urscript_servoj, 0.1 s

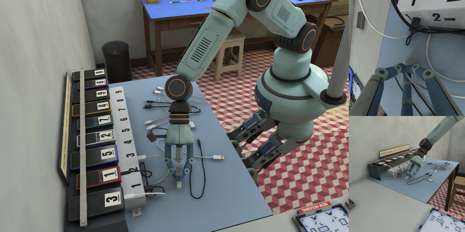R joints -24 40 86 59 32 79, 535 389 35, 17 63 -76, -19 -73 -65, 0, tips 0 -13 148, 5 4 147, -5 4 146. Torso joints 203. Base. Camera 659 833 672, -18 -73 -66, -97 24 0
servoj([-0.4146, 0.6908, 1.5029, 1.0356, 0.5631, 1.3766])
rq_move(254)
set_thumb([0.000, -0.013, 0.148])
set_index([0.005, 0.004, 0.147])
set_middle([-0.005, 0.004, 0.146])
set_torso([0.203])
set_base([0.000, 0.000, 0.0000])

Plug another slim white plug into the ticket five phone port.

rq_move(255)
set_thumb([0.000, -0.001, 0.144])
set_index([-0.003, -0.004, 0.141])
set_middle([0.004, -0.004, 0.140])
set_base([0.000, 0.000, -0.0001])
